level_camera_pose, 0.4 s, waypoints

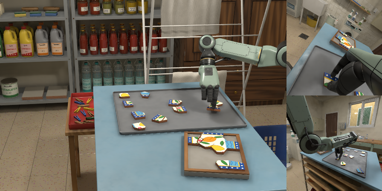R 305 711 1586, 9 100 -1, -12 0 -99, 7, tips 18 35 149, 21 69 151, 8 52 82, -14 49 74. Base. Camera 758, 0 39 92, 100 -1 0
R576678647509600499488500401007t500500500i500500500m500500500r500500500 B500500500

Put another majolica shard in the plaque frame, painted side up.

R573670630509600498488499401000t503521494i504480493m500501495r500501496
